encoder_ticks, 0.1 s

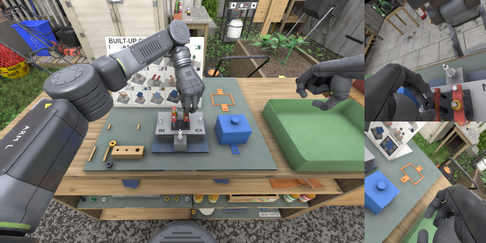R joints 147 80 -117 121 95 -76 27, 369 -326 248, 0 -1 -100, 97 26 -1, 9, tips 17 29 107, 18 64 108, 6 44 74, -10 40 66, -21 39 59. L joints 95 1 -83 44 124 -108 -103, 463 -17 146, -1 -2 -100, 90 45 -1, 14, tips 15 -32 124, 24 -61 125, 6 -60 124, -10 -43 56, -22 -42 51. Torso joints 273. Base. Head 0 45. Camera 71 -3 496, 68 0 -73, 0 -100 0
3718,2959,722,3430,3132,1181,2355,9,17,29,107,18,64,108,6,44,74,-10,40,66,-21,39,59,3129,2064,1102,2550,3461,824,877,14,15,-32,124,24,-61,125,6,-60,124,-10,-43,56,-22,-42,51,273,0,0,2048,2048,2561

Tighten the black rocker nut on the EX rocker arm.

3718,2961,722,3429,3132,1182,2353,9,17,29,107,18,64,108,6,43,73,-10,40,66,-21,39,59,3130,2061,1100,2548,3461,825,885,0,13,-42,121,23,-56,123,6,-56,123,-11,-42,56,-21,-41,52,273,0,0,2048,2049,2561
